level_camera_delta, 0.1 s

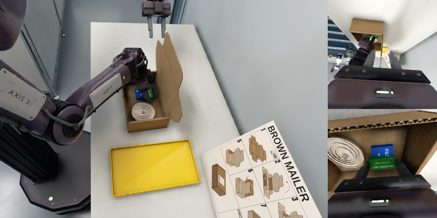R 33 706 553, 29 95 6, -23 1 97, 74. L 57 530 713, 15 71 -69, 97 1 23, 40. Base. Camera 1589, 13 83 54, 99 -16 0

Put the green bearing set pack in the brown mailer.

R500501501500500500510 L500500500500500500500 B500500500
